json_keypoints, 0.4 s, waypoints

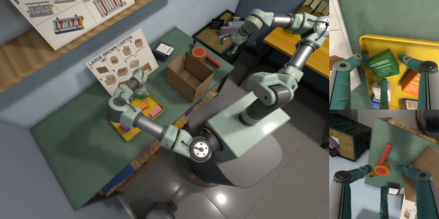R 441 -343 1050, 35 0 -94, 0 100 0, 65, tips 0 -40 147, 35 20 147, -35 20 146. L 573 270 850, 18 17 -97, -70 -67 -24, 77, tips 0 46 147, 40 -24 147, -40 -23 147. Base. Camera 9 359 1782, 36 -18 -91, -54 -84 -5
{"right": {"points": [398.6, -343.8, 1162.3, 440.7, -385.8, 1049.7, 440.6, -300.9, 1050.0], "thumb": [0.0, -40.3, 146.6], "index": [35.3, 20.4, 146.9], "middle": [-35.0, 20.0, 146.4]}, "left": {"points": [552.3, 249.5, 966.0, 539.6, 237.3, 837.9, 607.2, 302.0, 861.3], "thumb": [0.0, 46.0, 146.6], "index": [39.9, -23.6, 147.0], "middle": [-40.0, -23.4, 147.0]}, "base": [0.0, 0.0, 0.000]}

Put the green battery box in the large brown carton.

{"right": {"points": [399.5, -343.4, 1161.8, 441.6, -385.5, 1049.3, 441.5, -300.6, 1049.6], "thumb": [0.0, -41.0, 147.4], "index": [35.5, 20.6, 147.2], "middle": [-35.5, 19.8, 147.2]}, "left": {"points": [552.3, 249.7, 964.5, 548.2, 245.7, 839.3, 598.9, 294.1, 856.9], "thumb": [0.0, 33.9, 146.5], "index": [28.6, -17.2, 147.0], "middle": [-28.5, -17.1, 147.0]}, "base": [0.4, 0.4, -0.001]}
